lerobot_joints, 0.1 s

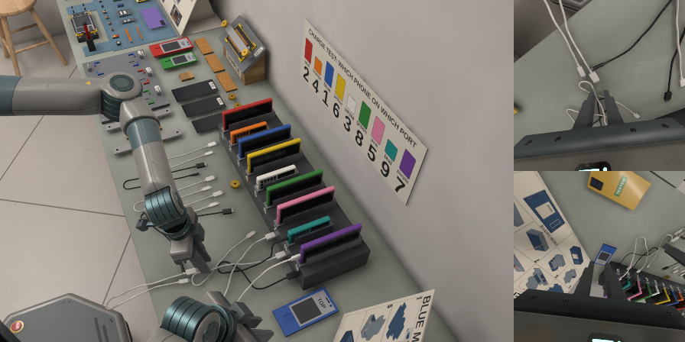R joints 97 81 -99 118 -103 58 -155, 593 -452 210, 51 14 -85, -26 96 0, 25. L joints 77 -2 -98 91 -118 78 -105, 561 -170 35, 25 -10 -96, 37 93 0, 22. Torso joints 742. Base. Camera 435 -801 1122, 26 60 -75, 92 -40 0
{"right_j1.pos": 97.4, "right_j2.pos": 81.3, "right_j3.pos": -99.0, "right_j4.pos": 117.7, "right_j5.pos": -102.7, "right_j6.pos": 58.3, "right_j7.pos": -155.1, "right_grip.pos": 19, "left_j1.pos": 77.4, "left_j2.pos": -1.9, "left_j3.pos": -98.5, "left_j4.pos": 90.6, "left_j5.pos": -118.2, "left_j6.pos": 77.8, "left_j7.pos": -104.9, "left_grip.pos": 17, "t1.pos": 742.0, "forward.pos": 0.0, "left.pos": 0.0, "turn_left.pos": 0.0}

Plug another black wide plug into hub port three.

{"right_j1.pos": 97.4, "right_j2.pos": 81.3, "right_j3.pos": -99.0, "right_j4.pos": 117.6, "right_j5.pos": -102.7, "right_j6.pos": 58.2, "right_j7.pos": -155.1, "right_grip.pos": 19, "left_j1.pos": 76.6, "left_j2.pos": -2.0, "left_j3.pos": -99.2, "left_j4.pos": 90.0, "left_j5.pos": -119.2, "left_j6.pos": 76.9, "left_j7.pos": -104.8, "left_grip.pos": 17, "t1.pos": 742.0, "forward.pos": -0.1, "left.pos": 0.0, "turn_left.pos": 0.0}
